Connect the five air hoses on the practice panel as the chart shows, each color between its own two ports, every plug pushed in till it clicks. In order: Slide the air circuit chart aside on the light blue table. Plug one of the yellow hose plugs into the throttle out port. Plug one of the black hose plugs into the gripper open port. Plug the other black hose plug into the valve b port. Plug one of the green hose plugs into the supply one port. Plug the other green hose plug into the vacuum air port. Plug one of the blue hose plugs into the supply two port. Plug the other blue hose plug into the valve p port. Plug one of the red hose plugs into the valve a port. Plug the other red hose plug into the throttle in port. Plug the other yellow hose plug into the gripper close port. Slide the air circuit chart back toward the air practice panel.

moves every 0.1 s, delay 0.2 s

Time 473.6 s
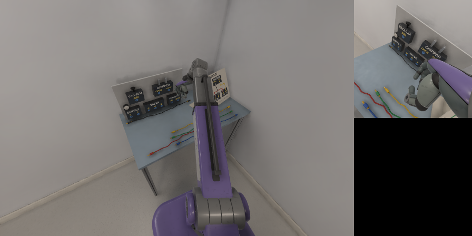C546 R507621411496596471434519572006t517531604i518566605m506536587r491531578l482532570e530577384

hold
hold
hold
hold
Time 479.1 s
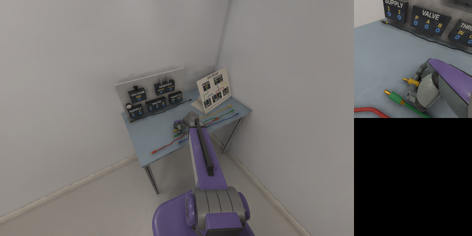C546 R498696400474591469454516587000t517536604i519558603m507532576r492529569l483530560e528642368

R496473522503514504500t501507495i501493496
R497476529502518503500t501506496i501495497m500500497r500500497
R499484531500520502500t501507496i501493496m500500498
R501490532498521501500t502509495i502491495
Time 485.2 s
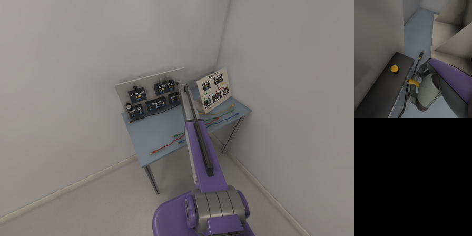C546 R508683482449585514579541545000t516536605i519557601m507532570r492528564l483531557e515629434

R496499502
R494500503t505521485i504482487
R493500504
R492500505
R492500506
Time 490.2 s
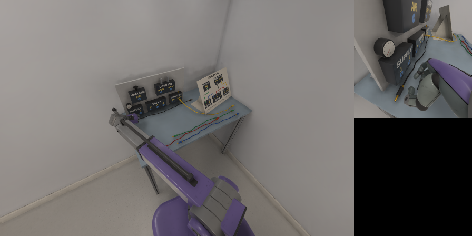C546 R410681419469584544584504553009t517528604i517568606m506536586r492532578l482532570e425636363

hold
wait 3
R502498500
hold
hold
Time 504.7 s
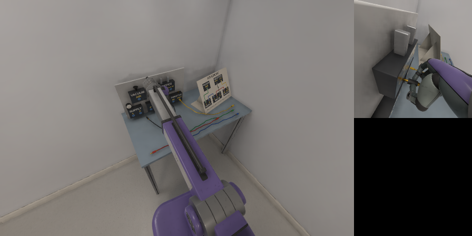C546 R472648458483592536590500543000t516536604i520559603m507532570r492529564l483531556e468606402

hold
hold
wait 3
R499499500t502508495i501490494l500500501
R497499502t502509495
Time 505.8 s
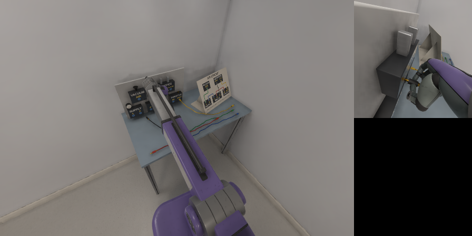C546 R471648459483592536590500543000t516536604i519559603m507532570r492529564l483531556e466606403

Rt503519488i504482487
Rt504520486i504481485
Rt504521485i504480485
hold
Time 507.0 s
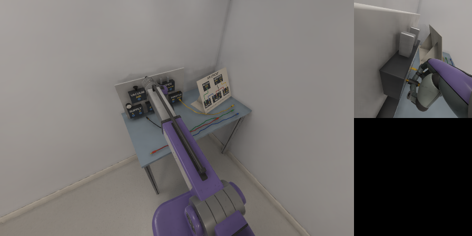C546 R470648460483592536590500543000t515537604i520558602m507532570r492529564l483531556e466606404

R494501506
R494502507
R494502508
R493502508
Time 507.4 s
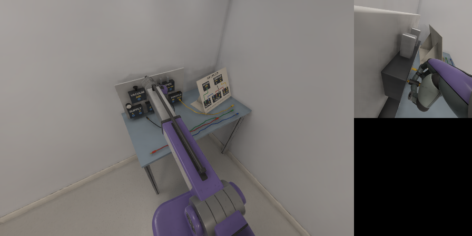C546 R470648461483592536591500542000t513537604i520558602m507532570r492529564l483531556e465606406

hold
hold
hold
hold
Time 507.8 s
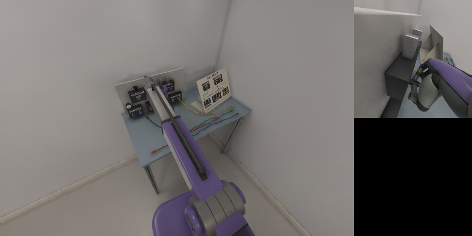C546 R469648462483592537591500542000t513537604i520558602m507532570r492529564l483531556e464606406

R498502501t504511493i502490494
R499502499t499500500i500500499r500500499l500500499
R499502499t500499500i500501500r500499500l500499500
Rr499500500l500500501
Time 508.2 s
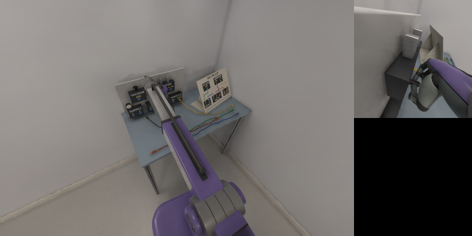C546 R469648462483592537591500543000t514537604i519558602m507532570r492529564l483531556e464606406

R500501499t500498500i500499501r500500501l500500501
Rt500498500i500500501r500501500
Rt500494501i500503501m500500501
R501500498t502494500i499505502m500501508r499501505l500500502
R504495492t503496500i498506503m500502509l500501507
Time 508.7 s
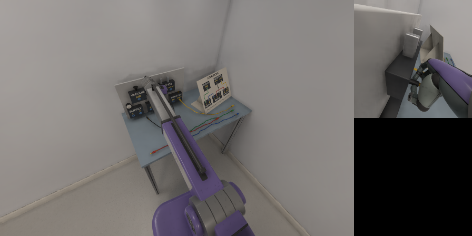C546 R469648461483592536590500543000t513535604i519561603m507532570r492529564l482531557e465606405

R507489484500499501500t504499499i498505502m500502509l500500507
R503486471500498501500i499501501m500503509r500501504l500500507
R496488462500496502500i500499500m500501503r500501503l500501504
R486492455499493502500m500501503r500501503l500501503
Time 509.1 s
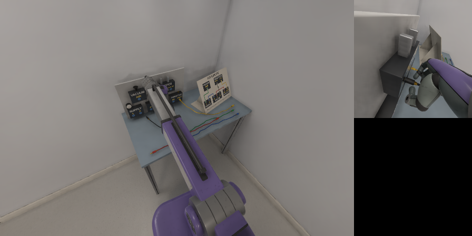C546 R471646457482592536590500544005t516530604i518567605m507534579r491530570l482531562e466605402

R479498453499492502500m500501503r500501503l500501502
R474508457499491502500r500501503l500501503
R471519463499491503500r500501503
R470530471498492503500m500501502r500500503l500501505
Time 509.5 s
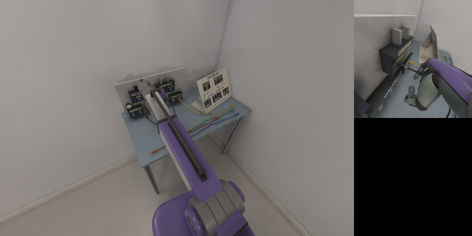C546 R464644439477591534586502552005t517530604i518566605m507535584r492531574l482532566e466602386

R472537479498493503500
R475540486498493502500
R479543491499493502500
R485544497499494501500
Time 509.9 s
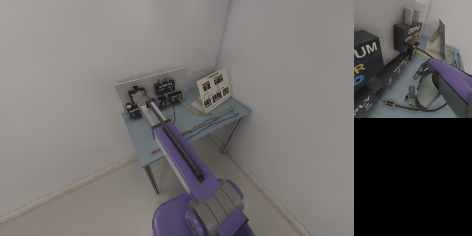C546 R452657429471591529579506561006t517530604i518566605m507536586r492531578l482533570e461611374

R490545501499495501500
R493543504500496501500
R494539504500497500500
R497526503500498500500
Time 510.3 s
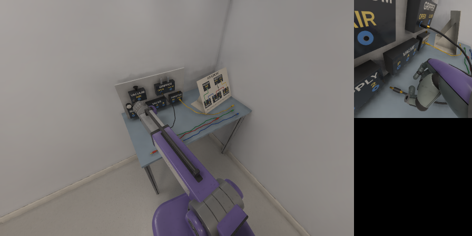C546 R445675428467591526574508567006t517530604i518566605m507536587r492531578l481533571e458626373

R499512501
hold
R501499499
hold
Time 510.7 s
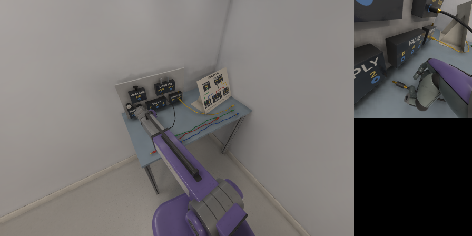C546 R443685429467591525572508568006t517530604i518566605m507536587r492531578l481533571e457635374

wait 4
R494509507
R487520513
R485524514500499500500
R490520509
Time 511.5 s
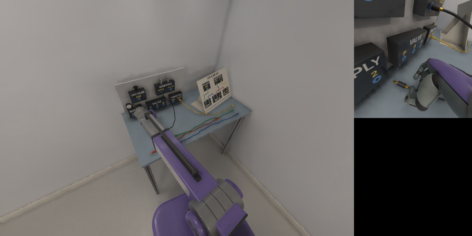C546 R442687431467591525572508568006t517530604i518566605m507536587r492531578l481533571e456636375

R495515505
R498512502
R500506500
Rt501501500i500499501
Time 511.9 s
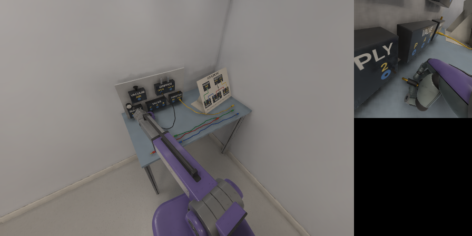C546 R438695434467591525572508569005t517530604i518565604m507536587r492531578l481533571e451644380

Rt500505500i500497501
hold
Ri500497501
R500502500i500500502
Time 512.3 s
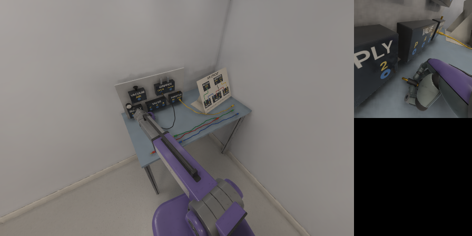C546 R438696434467591525572507569001t518533604i519561603m507536587r492531578l481533571e451645380

Rt500503498i500497499m500500499r500500498l501499499
Rt501509495i501491496m500498496r500499496l501499496
Rt501514492i502487493l502499496
Rm500498496r500499496l502499496
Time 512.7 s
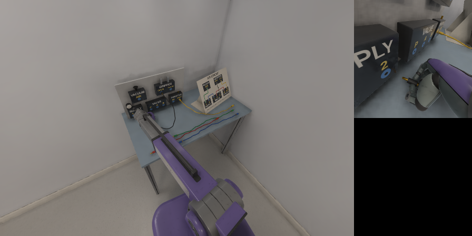C546 R438696434467591525572508569000t518535603i519560602m507536586r492531578l482532570e451645380

Rt501514494i502488494m500498496r500499496l502500496
Rt501514493m500498496r500499496l501499496
Rm500499496r500499496l501499496
Rm500499496r500499496l501499496
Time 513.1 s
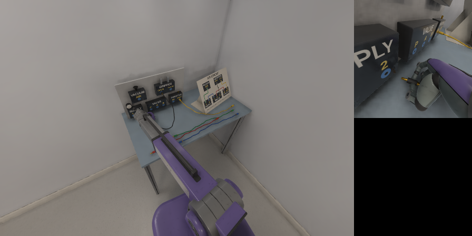C546 R438696434467591525572508569000t518536603i521559603m507533581r492530573l483531564e451645380

Ri502487493m500499496r500499496l501500496
Rm500499496r500499496
R501499500m500499496r500499496
R501493500m500500496r500500496l500501498
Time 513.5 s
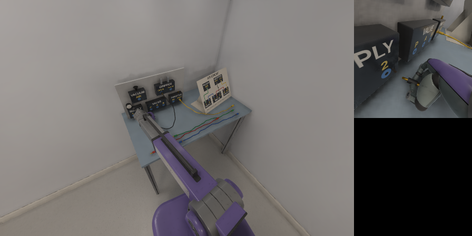C546 R438696434467591525572508569000t518536603i520559603m507532576r492529569l484530559e451645380

R507485501500502500500
R518477502501505499500t502512493i500489493m500500497r500500497
R531475505502507498500t501507495i499493496m500501497r500500497
R539479511502509497500t501506496i499494497
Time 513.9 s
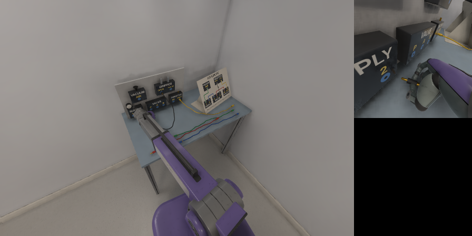C546 R439692435467591525573508568000t517536604i521558604m507532572r492529565l483531557e452643380

R545485517502509497500
R547489521502509497500t501507496i501492496
R547492523502509498500t501506497i501493496
R544494525502508498500
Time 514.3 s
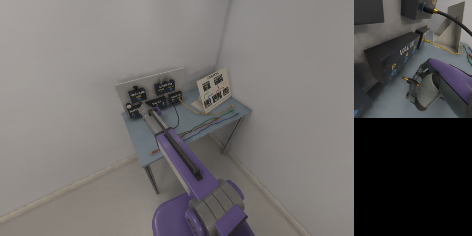C546 R455685440474591531581503559000t518536604i519559604m507532570r492529564l483531556e459637383

R539497524501506498500t501506496i501492495
R533499524500504499500
R525500519500503500500i501493496
R514499511t500506497
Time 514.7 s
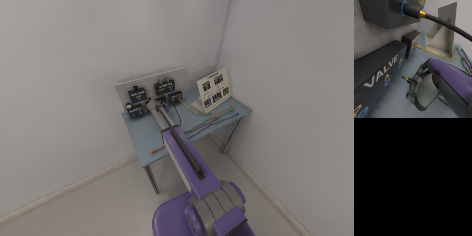C546 R473683451479592535586500550000t518536604i519559604m507532570r492529564l483531556e472636394

R506499503
hold
hold
hold
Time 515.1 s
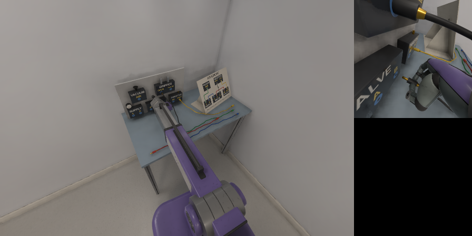C546 R477683454480591535587501549000t518536604i519559604m507532570r492529564l483531556e475636397

hold
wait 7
R497498505497499498500
R494498510494498496500
R494498511495498497500
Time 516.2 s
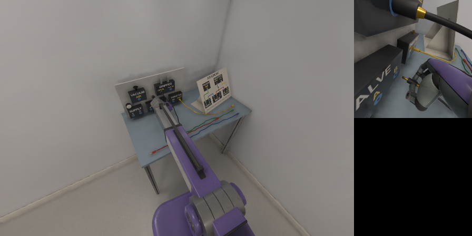C546 R477683454480592535587500549000t518536604i519559604m507532570r492529564l483531556e475636396

R497499507
R498499505
R499499504
R499499502
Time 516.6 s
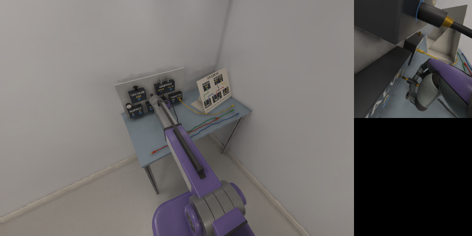C546 R475683458483594529586500551000t518536604i519559604m507532570r492529564l483531556e472635402

hold
hold
hold
hold
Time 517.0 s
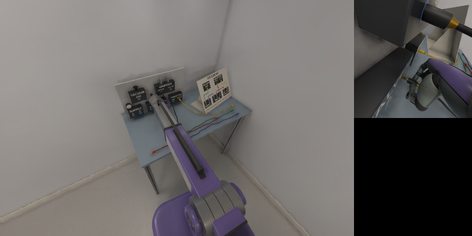C546 R474683459482594529586500551000t518536604i519559604m507532570r492529564l483531556e471635404

R500499501t501507496i502492495m500500501
R499499503t501509495i502490494
R498499504t501511494i502488492
R498498505t502513493i503487491
R497499505t503515491i502485489
R497499503t503518489i499484489
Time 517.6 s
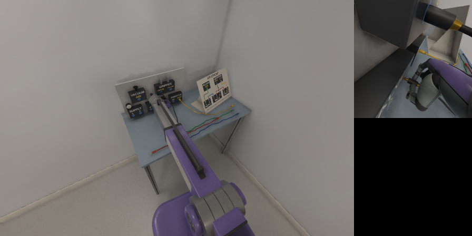C546 R474683460483594529586500551000t517536604i523558603m507532570r492529564l483531556e470635405

Rt504520487i503483488
R499499501t505522485i504482487m500500499
Rt505522484
hold
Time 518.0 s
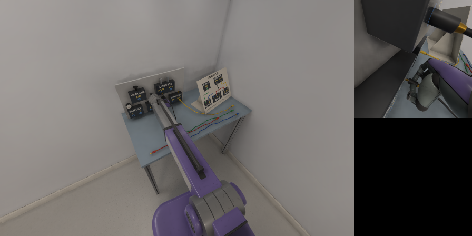C546 R473683461482594529586500551000t516536604i519557602m507532570r492529564l483531556e470635406

hold
hold
hold
hold
